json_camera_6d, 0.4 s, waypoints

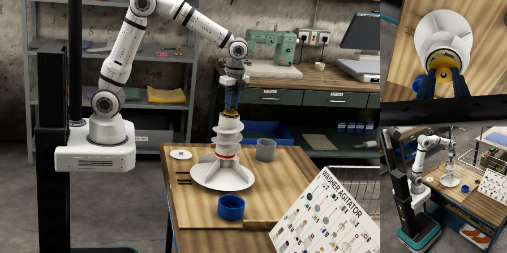R 155 -75 1794, -8 93 37, 81 -15 57, 26. Base. Camera 917, 9 -92 -37
{"arm": {"position": [0.155, -0.075, 1.794], "rotation": [-0.580, -0.347, 0.737, 0.810, -0.153, 0.565], "gripper": 0.026}, "base": [0.000, 0.000, 0.000]}

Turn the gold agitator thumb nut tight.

{"arm": {"position": [0.154, -0.075, 1.795], "rotation": [0.280, -0.332, 0.901, 0.956, 0.181, -0.230], "gripper": 0.021}, "base": [0.001, 0.000, 0.000]}
